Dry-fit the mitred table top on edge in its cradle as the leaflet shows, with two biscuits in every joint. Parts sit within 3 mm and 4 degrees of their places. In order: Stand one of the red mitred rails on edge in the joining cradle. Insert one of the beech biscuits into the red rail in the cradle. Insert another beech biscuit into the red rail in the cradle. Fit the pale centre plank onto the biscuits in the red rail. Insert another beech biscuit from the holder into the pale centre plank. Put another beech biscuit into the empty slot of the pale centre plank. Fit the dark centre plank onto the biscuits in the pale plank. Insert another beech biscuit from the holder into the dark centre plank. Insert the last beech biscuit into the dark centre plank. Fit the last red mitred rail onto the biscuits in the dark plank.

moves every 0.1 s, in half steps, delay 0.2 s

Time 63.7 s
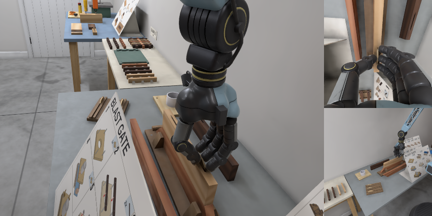C530 R531589354510599504595489529001t500485676i530510678m500510678r470508678e471425314

hold
Rm500499500
R500498500t500501500
Rt500499500m500501500
Ri500501500r500501500
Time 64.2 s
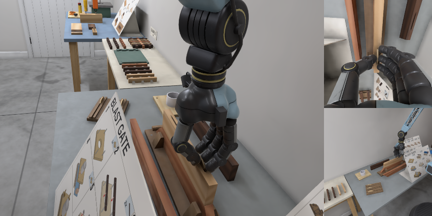C530 R531590354510599504595489529002t500485676i530510678m500510678r470508678e471425315

Rt500498500i500502500m500501500r500502500
Rt500498500m500502500
Rt500496500i500504500m500504500r500504500
Rt500495500i500507500m500506500r500508500
Rt500497500i500506500
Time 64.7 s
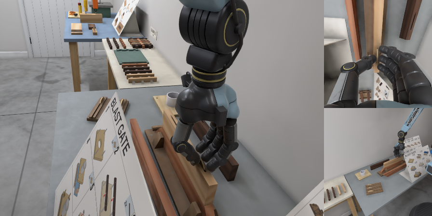C530 R531590354510599504595489529005t500484676i530511678m500511679r470509678e471425314

Rt500499500
hold
hold
R498498498500500502500t500504500i500496500m500495499r500497500
R500496498499500504500t500505500i500495500m500494499r500496500
R500496500499500506500t500505500i500495500m500494500r500496500
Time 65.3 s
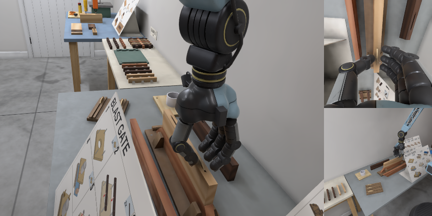C530 R531590354510599504595489529014t500480676i530518678m500517679r470517678e471425314

R502500500499498506500t500505500i500495500m500495500r500496500
R500504500t500505500i500495500m500495500r500496500
R500506498500500502500t500505500i500495500m500495500r500496500
Rt500505500i500496500m500497500r500495500
Rt500501500i500499500m500499500r500501500
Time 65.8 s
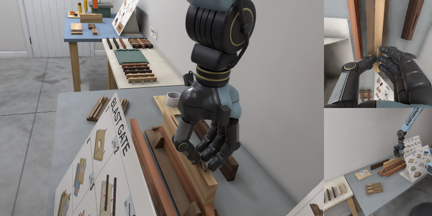C530 R531590354506600503595493530000t500486676i530511678m500510678r470512678e473426313

R500504498t500504498i500499499m500498499r500499499
R501504496
R501504494t500505498i500498499m500496499r500497499
R501502494r500498500
R501500496
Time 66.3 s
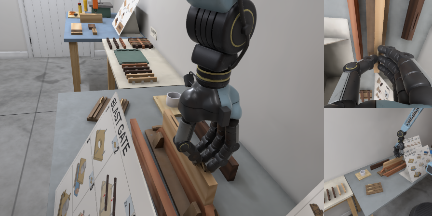C530 R531590354506600503595493530000t500489676i530507677m500509678r470510677e473426313

R501498496
hold
hold
hold
hold
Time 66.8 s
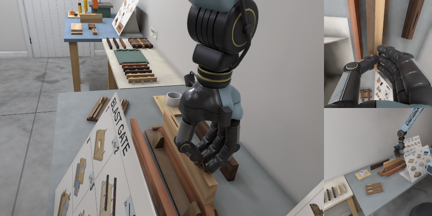C530 R531589353506600503595493530000t500491675i530506677m500508679r470508677e473426312

R500492500t500501500
R500482500m500499500
R500478500t500499500m500501500
R500480500t500496500i500504500m500504499r500504500
Rt500493500i500508501m500506499r500508501
